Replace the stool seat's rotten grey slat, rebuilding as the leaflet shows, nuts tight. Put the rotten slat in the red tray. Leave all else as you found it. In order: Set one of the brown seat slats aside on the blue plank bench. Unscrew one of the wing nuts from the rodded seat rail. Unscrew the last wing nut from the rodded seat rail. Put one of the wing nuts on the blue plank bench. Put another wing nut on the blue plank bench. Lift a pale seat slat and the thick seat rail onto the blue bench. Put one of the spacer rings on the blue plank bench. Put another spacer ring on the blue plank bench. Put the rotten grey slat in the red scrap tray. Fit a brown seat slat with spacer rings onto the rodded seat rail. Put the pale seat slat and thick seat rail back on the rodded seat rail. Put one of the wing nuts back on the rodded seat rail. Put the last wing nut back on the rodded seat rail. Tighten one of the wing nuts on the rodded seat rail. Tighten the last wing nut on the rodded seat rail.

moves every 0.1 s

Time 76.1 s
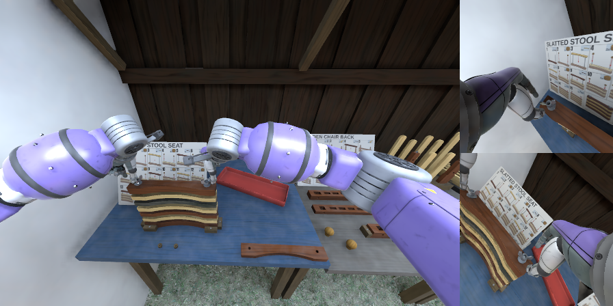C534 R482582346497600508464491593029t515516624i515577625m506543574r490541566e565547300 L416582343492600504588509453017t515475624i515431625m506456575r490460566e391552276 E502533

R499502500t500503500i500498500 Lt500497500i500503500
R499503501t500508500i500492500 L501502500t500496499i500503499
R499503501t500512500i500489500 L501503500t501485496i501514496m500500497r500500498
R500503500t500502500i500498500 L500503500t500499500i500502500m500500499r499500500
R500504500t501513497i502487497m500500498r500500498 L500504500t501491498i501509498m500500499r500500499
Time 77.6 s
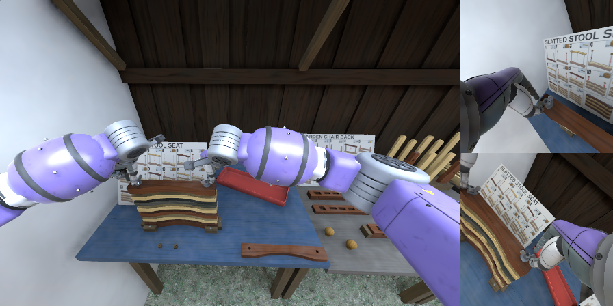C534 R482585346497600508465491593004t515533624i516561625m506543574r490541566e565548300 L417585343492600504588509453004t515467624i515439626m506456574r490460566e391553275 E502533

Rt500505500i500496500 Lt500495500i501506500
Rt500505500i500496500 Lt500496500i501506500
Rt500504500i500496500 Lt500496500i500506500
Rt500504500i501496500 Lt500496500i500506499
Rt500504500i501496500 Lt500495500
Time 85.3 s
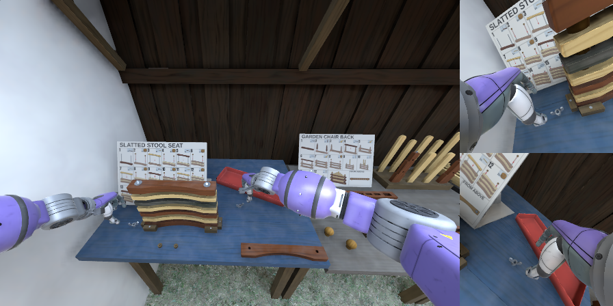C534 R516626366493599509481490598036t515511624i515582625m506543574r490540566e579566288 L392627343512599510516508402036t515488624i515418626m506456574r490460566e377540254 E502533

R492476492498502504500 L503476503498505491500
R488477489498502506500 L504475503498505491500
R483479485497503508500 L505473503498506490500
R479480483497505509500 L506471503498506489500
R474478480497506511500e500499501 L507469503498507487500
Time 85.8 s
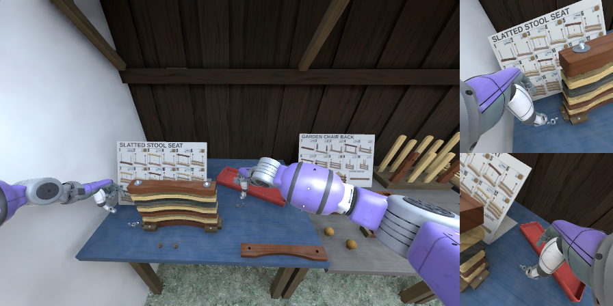C534 R508614359482598505487492599036t515511624i515582625m506543574r490540566e582564288 L394613345530595505507503400036t515488624i515418626m506456574r490460566e376536252 E502533

R471475477496506512500 L510468504498508486500
R470474476496506513500 L515474503499507489500
R469474475496506513500 L520483502499505493500
R471482478496505512500 L524494500499503496500
R473490482496505511500 L527501500
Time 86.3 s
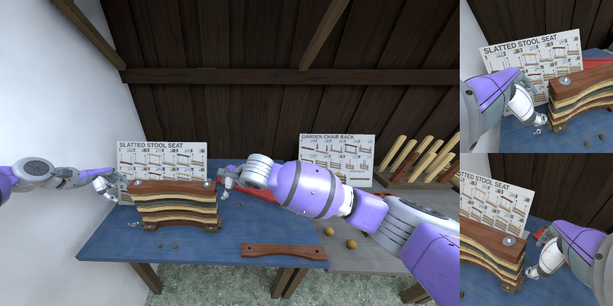C534 R491601347460592502500497600036t515511624i515582625m506543574r490540566e579566288 L404602346545589499497500400036t515488624i515418626m506456574r490460566e376535252 E502533

R478503488497503507500 L528505500
R483513494 L526505500
R490513498 L517504499
hold
hold
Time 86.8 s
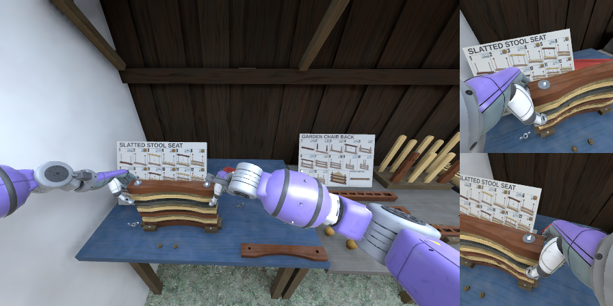C534 R484604343455589501503500600036t515511624i515582625m506543574r490540566e575570288 L414604345545589499497500400036t515488624i515418626m506456574r490460566e376535254 E502533

hold
Rt500503500i500498500 Lt500496500i500502500
Rt500509500i500492500 Lt500491500i500507500
Rt500508500i500491500 Lt500489500i500512500
Rt501509499i501492499m500500499 Lt500492499i500507499m500500499
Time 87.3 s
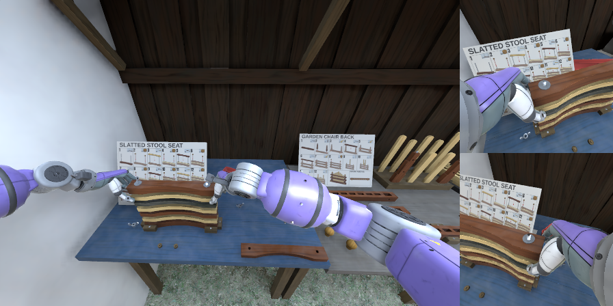C534 R484604343455589501502500600025t515519624i515575625m506543574r490540566e575570288 L414604345545589499497500400024t515480624i515425626m506456574r490460566e376535254 E502533

Rt500499500i500499500m501500500 Lt501481496i502518496m500500497r500500497
Rt500501500i500498500 L500500500t503470491i504530490
Rt501514497i501484497m500500499r500500499 Lt503467489i504533488m500500497r500500497
Rt502529492i503471491m500500497r500500497 Lt504465488i505535487m500500497r500500497
Rt503535488i505466487 Lt504466488i506534488m500500497
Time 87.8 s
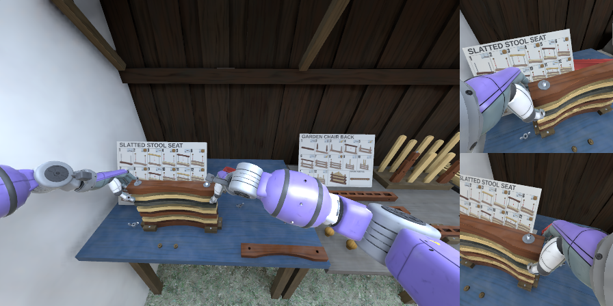C534 R484604343455589501502500600021t515521624i514572625m506543572r490541564e575570288 L414604345545589498496500400021t515477624i514427625m506456570r490459562e376535254 E502533

Rt503533489i505467488m500500497r500500497 Lt504469490i506531490m500500497r500500497
Rt504534489i506467488m500500497r500500497 Lt503472491i505528491m500500497r500499497
R500500500t503532490i505469489m500500497 Lt501474492i501527492m500500497
Rt503529491i505471491m500500497r500500497 Lt501475493i501525493m500500497r500499497
R500499500t502524493i504476493m500500497r500501497 L500498500t501477494i502524494m500500497
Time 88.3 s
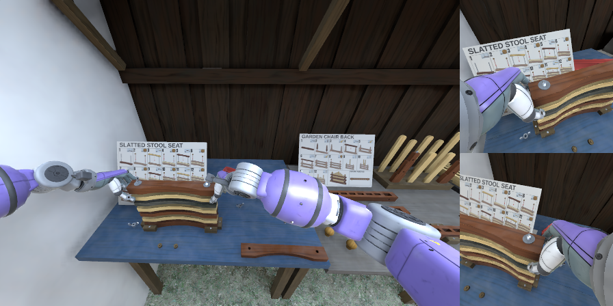C534 R484604343455589501502500600021t515521624i514572625m507543567r490541559e575570288 L414604345545589498497500400021t515477624i515426625m506456565r490458557e376535254 E502533

R500493500t502522494i504478494m500500497e501493503 L500492500t502478494i503523494m500499498r500499498
R500485500t502520495i504480495m500500497r500501498 L500484500t502480495i503522495m500499498
R500479500t502519496i503481496m500501498r500501498 L500479500t502480495i503520495r500499499
R500479499m500501498 L500480500t502481495
R500478500t501520495i502480495m500501499r500501499 L500479500
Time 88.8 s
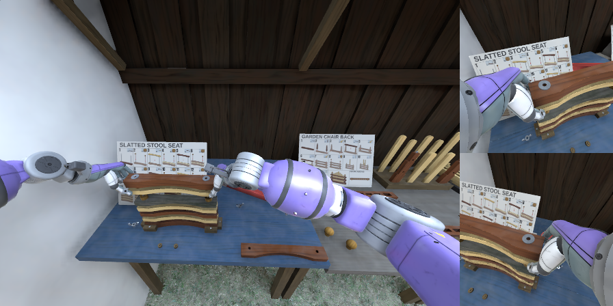C534 R484595344455589501503500600022t515521624i515572625m507544563r490542556e575566290 L414595345545589499497500400022t515478624i515427625m506455563r490457556e376534252 E502533

R500478500t501520495m500501499 L500479500t502479495i502521495
R500479500t501519495i502481495 L500478500t502478494i502523494
R500479500 L500478500t502477494i503523494
R501475500 L501476500
R505472500t501520495i503479494e503483505 L504472500t502478494i503522494
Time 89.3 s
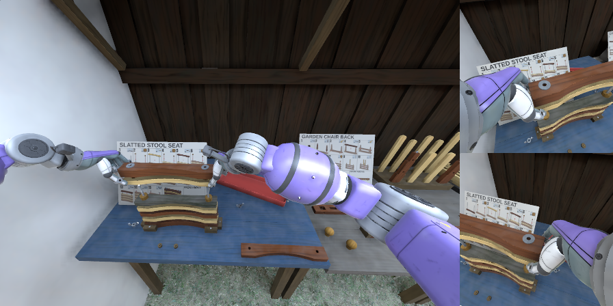C534 R484583344455589501502500600023t515521624i515572625m506545563r490543556e575561293 L414583345545589499497500400022t515478624i515427625m506455563r490457555e375532250 E502533

R521478499e518485497 L521478499
R540487499t501521495e534491487 L540487499
R553495498i503478494e543496478 L553495498
R555499498t501522494e543496474 L554497499
R555499499e543494470 L555499498
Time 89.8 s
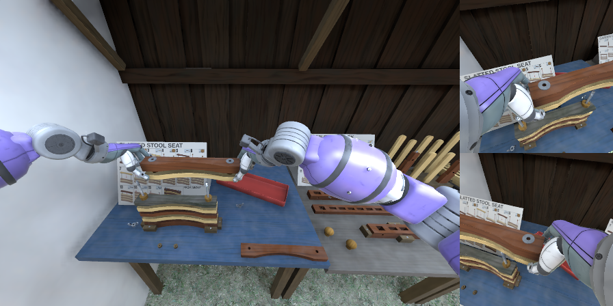C534 R507578343455589501503500600023t515521624i515572625m506545563r490543556e591556285 L437578345545589499497500400022t515478624i514427625m506455563r490457555e377529254 E502533

R555500499e540493468 L554500498
R554499498e536492467 L553499498
R556500498e534490465 L555499498e517488531
R556500498e530489464 L555500498e521489534
R554500499e526489466 L554500499500499500500e523492534
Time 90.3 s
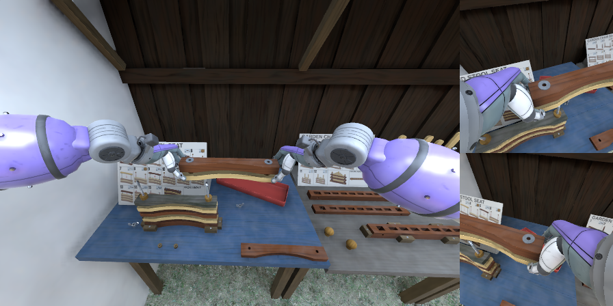C534 R536578342455589501503500600022t515521624i515572625m506545563r490543556e610552267 L466578344545589498496500400022t515478624i514427625m506455563r490457555e384524270 E502533

R555502499e523488466 L554503499e527495536
R554506498 L554506498e530498536
R552511498 L552511498e532503534
R549519499 L549519498e534509532
R545528499 L544528499e534516529
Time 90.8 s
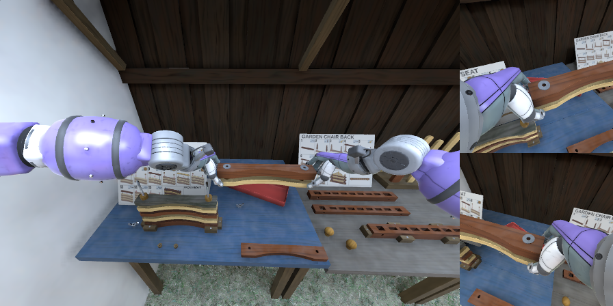C534 R563585341454589501503500600022t515521624i515572625m506545563r490543556e619547251 L494585343545589498497500400022t514478624i514427625m506455563r490457555e401525289 E502533

R538535499 L537535499e531522524
R531544499 L531544499e528530520
R524547499 L524547499e524533515
R517550499 L517550499e519535509
R513551499 L512551499e517537505
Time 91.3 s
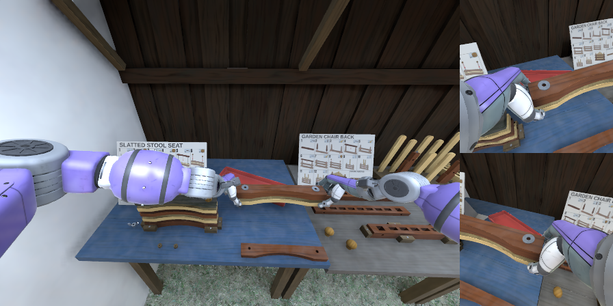C534 R577606341454589501502500600022t515521624i515572625m506545563r490543556e620550246 L507606343545589498497500400022t514478624i514427625m506455563r490457555e415539298 E502533

R511554499 L511553499e517538502
R510553499 L510553500e517537500
R510551499 L509551499e517536498
R509548499 L508548499e517534496
R507538500 L507538500e514527495
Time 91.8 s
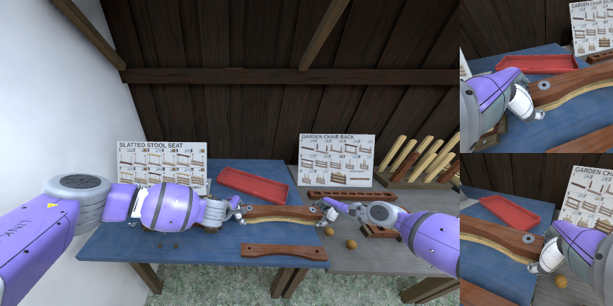C534 R583636340454589501502500600022t515521624i515572625m506545563r490543556e616562249 L513636342545589498497500400022t514478624i514427625m506455563r490457555e425559298 E502533

R505528500 L504528500e511520496
R503518500 L502518500e507513497
R501513499 L500513499
R501510500 L500510500
R500510500 L500510500
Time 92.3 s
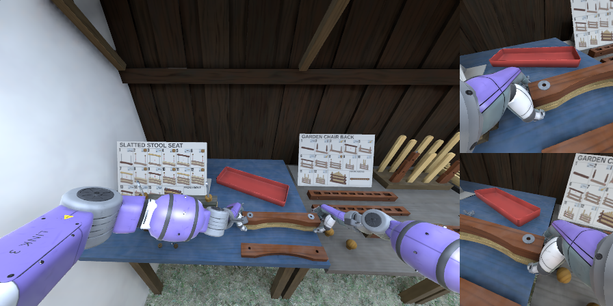C534 R584645340455589501503500600022t515521624i515572625m506545563r490543556e612568250 L514645342545589498497500400022t514478624i514427625m506455563r490457555e429566296 E502533

R500507499 L500507500
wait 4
R500500500t501517496i502482496 L500500500t502483496i503517496
Rt500507499i501493499 Lt501493499i501507499
Rt500499500i500501500 Lt500501500i500499500
Rt500499500 Lt500501500
Rt500498500i500501500 Lt500502500i500499500
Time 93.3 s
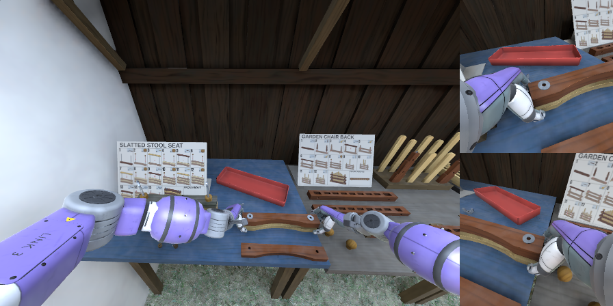C534 R584646340455589501503500600026t515519624i515574625m506545563r490543556e611570250 L514646342545589499497500400025t514480624i514424625m506455563r490457555e429567296 E502533

Rt500498500i500502500 Lt500502500i500498500
Rt500495500i500505500m500500501r500500501 Lt500506500i500495500m500500501r500500501
Rt500495500i500506500m500499505r500498505 Lt500507500i500494500m500501505r500501505
Rm500499506r500497506 Li500497500m500501506
Ri500502500m500500506r500498507 Lt501502500m500500506r500501505
R500499500m500500506r500499505 L499498500m500500506r500501505
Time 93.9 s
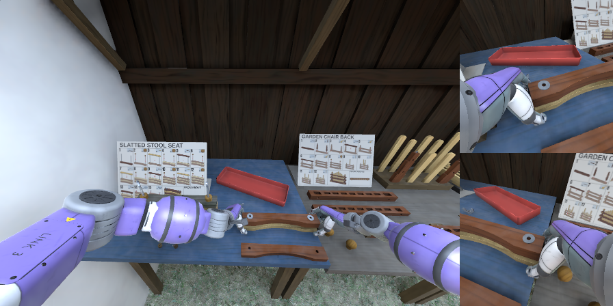C534 R584646340455589501503500600034t515514624i515580625m506544568r490540562e611570250 L514646342545589499497500400034t514487624i514419625m506456568r490458561e429567296 E502533

R502490500m500499505 L498486500m500500505r500501505
R503479500m500499504r500500502 L496470501r500501504e488478506
R505469500 L494456501m500500502e484468507
R505462500 L492448499e482463506
R502458501 L493444497e482462504
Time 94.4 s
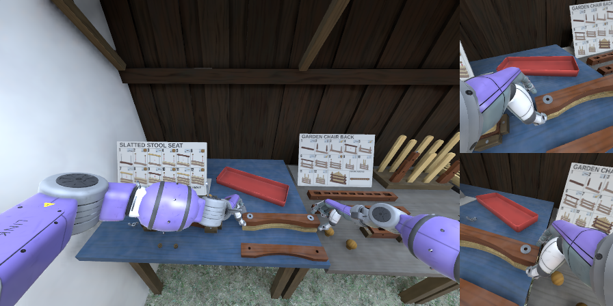C534 R586634340455589501503500600033t515513624i515580625m506543574r490540566e616562248 L511629342545589499498500400034t515487624i514419625m506456574r490460566e423556298 E502533

R496461500 L495444494e484462503
R482469500 L497444492e486463501
R469477501 L497443490e487463499
R460485502 L494444489e486463496
R458490502 L490447490e484464493
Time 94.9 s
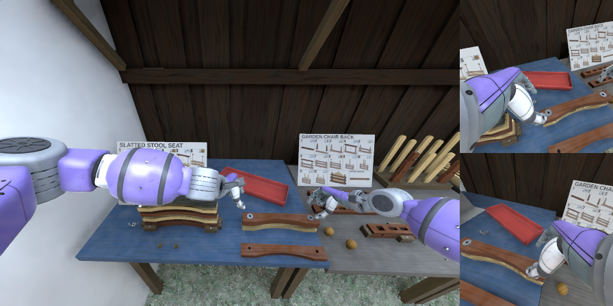C534 R574619341455589501503500600033t515513624i515580625m506543574r490540566e618556248 L509599338545589499497500400034t515487624i514419625m506456574r490460566e415536298 E502533

R458490502 L480451493e477467486
R459491502 L469457495e469472478
R458491502 L457470499e462481471
R457491502 L448482502e459490465
R458491502 L444492504e461498463
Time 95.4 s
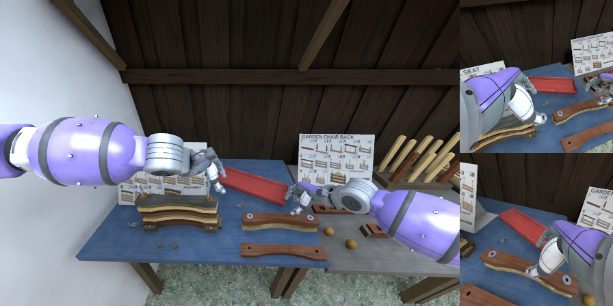C534 R552615342455589501502500600033t515513624i515580625m506543574r490540566e614560255 L490581336545589499497500400034t515487624i514419625m506456574r490460566e398525286 E502533

R458489502 L443496506e464501461
R459491501 L445501506e469504462
R458490502 L444499506e472504461
R459491502 L445500506e478505464
R458491502 L444501506
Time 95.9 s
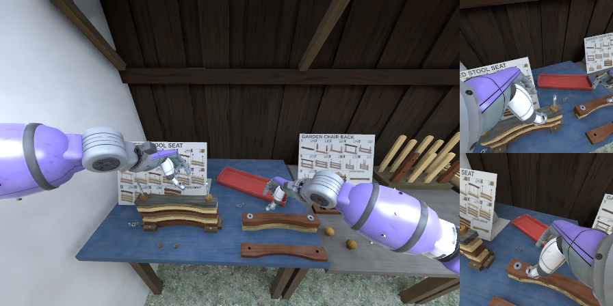C534 R530610343455589501503500600033t515513624i515580625m506543574r490540566e606566265 L461580339546589499497500400034t515487624i514419625m506456574r490460566e382526265 E502533

R457490502 L443499506
R458493501 L443502506
R458490502 L443500506
R458490502 L443500506
R458491502e471505523 L445502506
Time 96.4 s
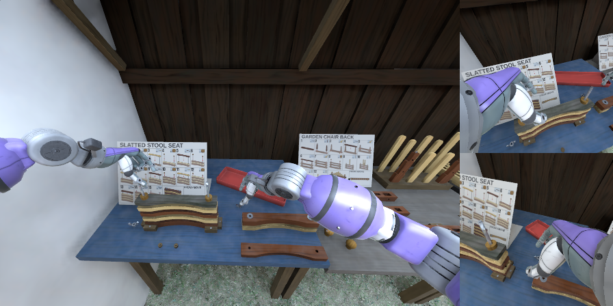C534 R507605344455589501502500600033t515513624i515580625m506543574r490540566e591572277 L430580342546589499497500400034t515487624i514419625m506456574r490460566e375531251 E502533

R458491502e469503522 L447506507
R459492502e468503520 L463523508
R460492502e467502518 L480539509
R465500501e470504513 L497549507
R472506501e476505507 L507543505
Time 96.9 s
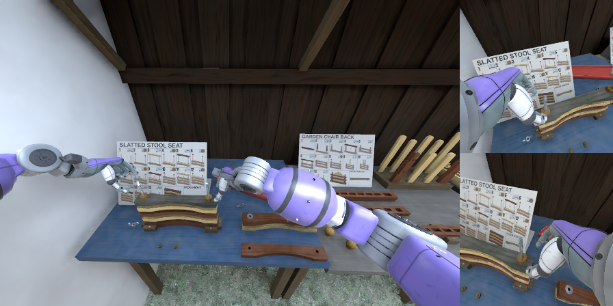C534 R486601345455589501502500600033t515513624i515580625m506543574r490540566e575573287 L414594346546589498497500400034t515487624i514419625m506456574r490460566e376534252 E502533

R480513501e482507503 L512536502
R486516500e487508500 L512530501e505503513
R492511500e493506499 L508518500
R498504500e498502499
Re500500499
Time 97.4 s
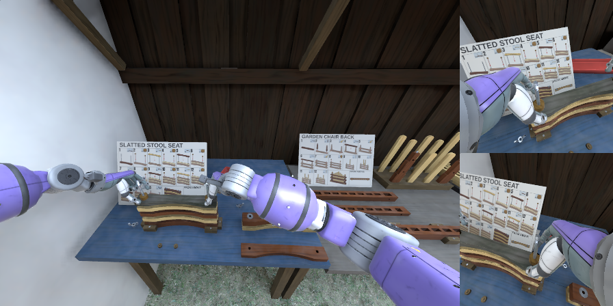C534 R479606345455589501502500600033t515513624i515580625m506543574r490540566e569576287 L418606347545589499497500400034t515487624i514419625m506456574r490460566e377535257 E502533

L500500500
R500500500
Rt500502500i500498500 Lt500498500i501502500
R500500500500501500500t500508500i500492500 L500501500t500492500i501508500
R500501500t500512500i500488500 L500502500t500488500i500512500
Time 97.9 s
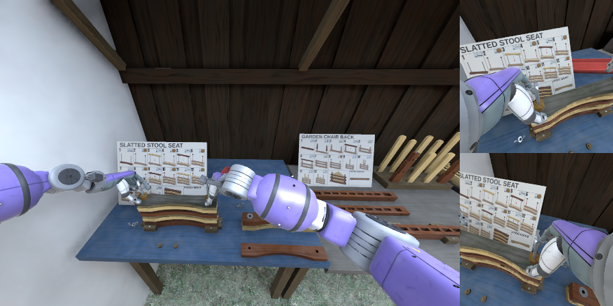C534 R480607345455589501503500600030t515515624i515578625m506543574r490540566e569576287 L418607347545589499497500400030t515484624i515422625m506456574r490460566e378535257 E502533

R500502500t500511500i500488500 Lt500489500i500512500
R500502500t500510500i501488500 L500501501500501500500t500490500i500512500
Rt500508500i500494500 Lt500492500i500505500
Rt500498500i500497500 L500501500t500501500i500505500
Rt501504499i501493498m500500499r500500499 Lt500495498i501506498m500500499r500500499
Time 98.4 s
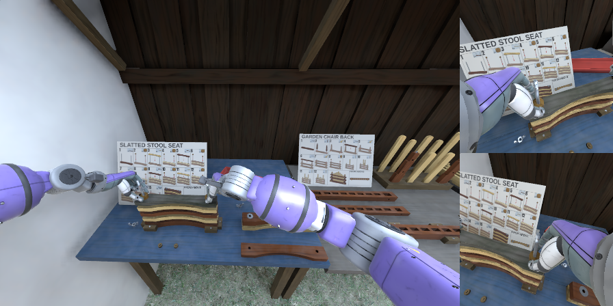C534 R479607345455589501503500600012t515527625i515565626m507543574r490540566e568576287 L418607347545589498496500400013t515473625i515435626m507456574r490460566e378536258 E502533

Rt501512496i502486495m500500497r500500497 Lt501488496i502514495m500500497r500500497
Rt502520494i503482493 Lt502480494i503518493
Rm500500497r500500497 Lm500500497r500500497
Rt502520494i503482494m500500497r500500497 Lt502481494m500500497r500500497
Rt501514497i502488497m500500497 Lt501481494m500500497
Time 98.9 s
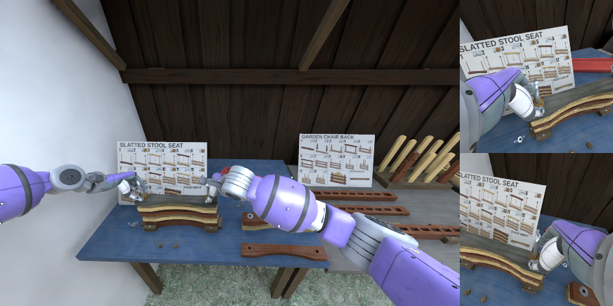C534 R479607345455589501503500600010t515528624i515562625m507543570r490540562e568576287 L418607347545589498496500400010t516472624i515438624m507456570r490460562e378536258 E502533

Rt500508498i501493498m500500497r500500497 Lm500500497r500500497
Ri501493498m500500497r500501497 Lm500500497
Rm500500497 L500499500m500500497r500499497
R500493500m500500497r500501498 L500492500
R500484500 L500484500m500500497r500499498
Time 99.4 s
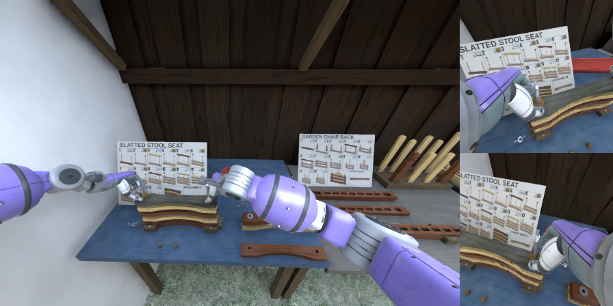C534 R479606345455589501503500600011t515527624i515563625m507544565r490541558e568576287 L418606347545589498496500400010t516472624i515438624m507456566r490459558e378536257 E502533

R500479500m500501498r500501498 L500480500
R500479500 L500480500m500499498r500499499
R500479500 L500479500
R500479500 L500479500
R500479500e501488507 L500479500
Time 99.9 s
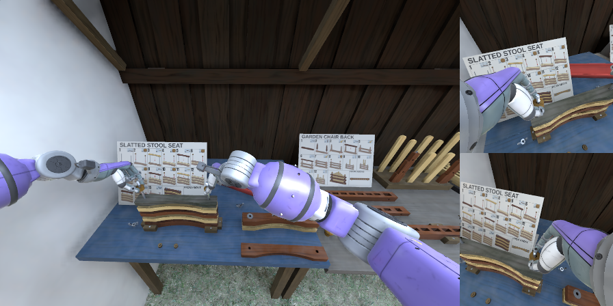C534 R479595345455589502503500600012t515527624i515563625m507545564r490542556e568571290 L418595347545589498496500400010t516472624i515438624m507455563r490458556e376533254 E502533

R501481500 L500481500
R501488500 L500488500
R500495500
hold
L500500500
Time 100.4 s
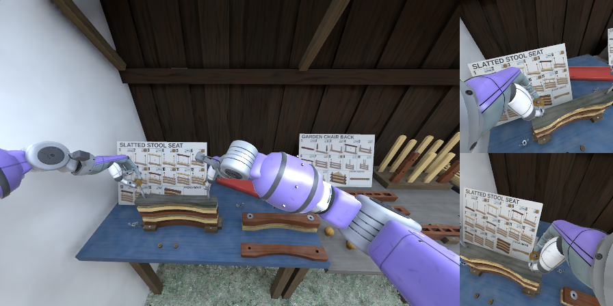C534 R479590345455589501503500600012t515527624i515563625m507545564r490542556e568568292 L418590347545589498496500400010t516472624i515438624m507455563r490458556e376532253 E502533

R500499500 L500499500
R500491500 L500491500
R500482500 L500482500
R500476500 L500476500
R502475499 L502475499
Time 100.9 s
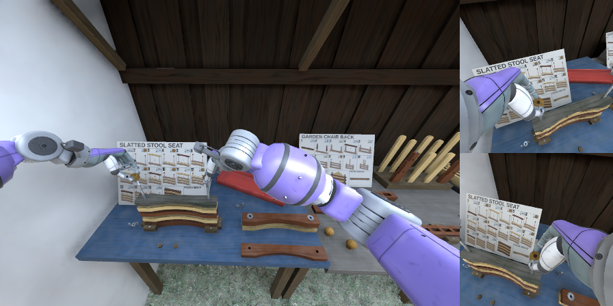C534 R480582345455589502503500600011t515527624i515563625m507545564r490542556e568565293 L418582347545589498496500400010t516472624i515438624m507455563r490458556e376532252 E502533

R516478495 L515479495
R532485489 L532484490
R545492485t501510498i501491498m500501499r500501500e542497484 L545492485e501494501
R550498483t502512497i502489497e548497477 L551497483
R552501482t502514497i502487496 L552499483
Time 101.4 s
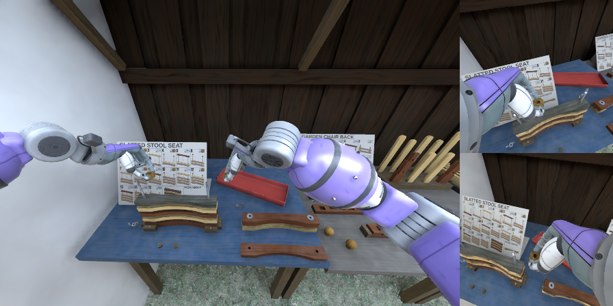C534 R499576338454589502504500600011t515528624i516563625m507545563r490543556e583563288 L438576340545589499496500400010t516472624i515438624m507455563r490458556e376529252 E502533

R552501482t502515496i503485495 L552501483
R553501482t501516495i502483494 L553501482
R553501482t500510497i501491497 L554500482
R551501482t499491503i498511504m499498509r500498507 L552500483e513490527
R533500489t499494503i499507503m499498511r500497510 L534501489
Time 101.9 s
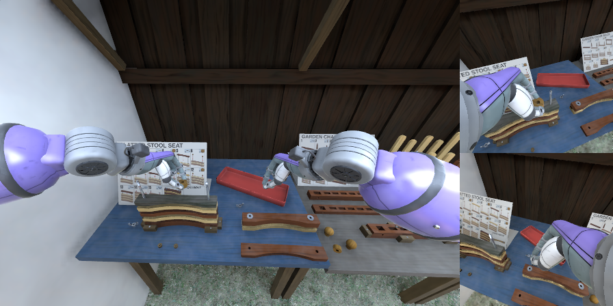C534 R527577329455589502504500600000t516537622i516555624m506544567r490541559e607559267 L466577331545589498496500400010t516472624i515438624m507455563r490458556e380525263 E502533

R513500496t499493503i498510503m500499505r500499505 L513500496
Ri499504501m500500502r500500504
Rm500500502r500500502
Rm500500502
Rm500500502
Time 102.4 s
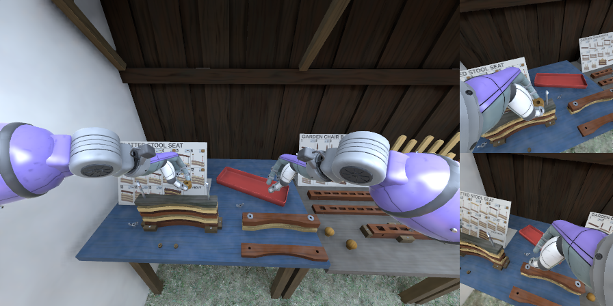C534 R528577328455589501503500600005t515532625i515561625m506543573r490540566e610558264 L467577331545589498496500400010t516472624i515438624m507455563r490458556e382525265 E502533

hold
Rm500500501
hold
hold
hold
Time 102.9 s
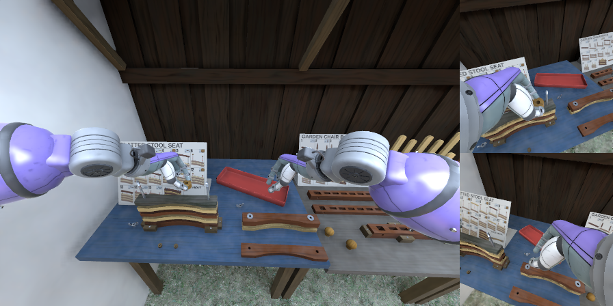C534 R528577328455589501503500600005t515532625i515561625m506543574r490540566e610558264 L467577331545589498496500400010t516472624i515438624m507455563r490458556e382525265 E502533

hold
hold
hold
hold
hold
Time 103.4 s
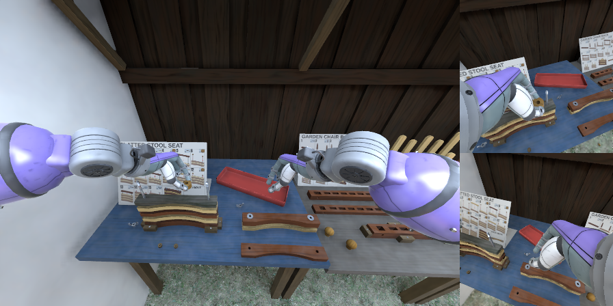C534 R528577328455589501503500600005t515532625i515561625m506543574r490540566e610558264 L467577331545589498496500400010t516472624i515438624m507455563r490458556e382525265 E502533

hold
hold
hold
hold
hold
